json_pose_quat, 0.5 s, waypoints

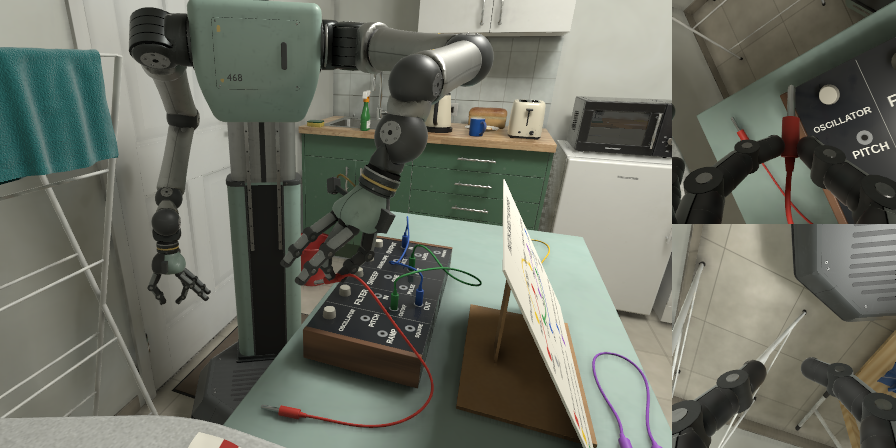R 88 -277 626, 13 -5 -99, 1 100 -5, 25, tips 0 -22 145, 23 102 129, 0 20 147, -23 102 129. L 620 125 968, 0 -40 -92, -45 82 -36, 8, tips 0 19 145, 23 -82 143, 0 -7 146, -23 -82 143. Base. Camera 1199 27 1281, -92 16 -36, 16 99 1
{"right": {"position": [0.088, -0.277, 0.626], "rotation": [0.063, 0.002, 0.998, -0.025], "gripper": 0.025, "thumb": [0.000, -0.022, 0.145], "index": [0.023, 0.102, 0.129], "middle": [0.000, 0.020, 0.147], "ring": [-0.023, 0.102, 0.129]}, "left": {"position": [0.620, 0.125, 0.968], "rotation": [0.047, 0.226, -0.952, 0.199], "gripper": 0.008, "thumb": [0.000, 0.019, 0.145], "index": [0.023, -0.082, 0.143], "middle": [0.000, -0.007, 0.146], "ring": [-0.023, -0.082, 0.143]}, "base": [0.000, 0.000, 0.000]}

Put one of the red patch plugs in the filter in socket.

{"right": {"middle": [0.000, 0.021, 0.147]}, "left": {"position": [0.586, 0.162, 0.974], "rotation": [-0.071, 0.052, -0.980, 0.178], "gripper": 0.001, "thumb": [0.000, 0.012, 0.143], "middle": [0.000, 0.002, 0.142], "ring": [-0.023, -0.081, 0.144]}}
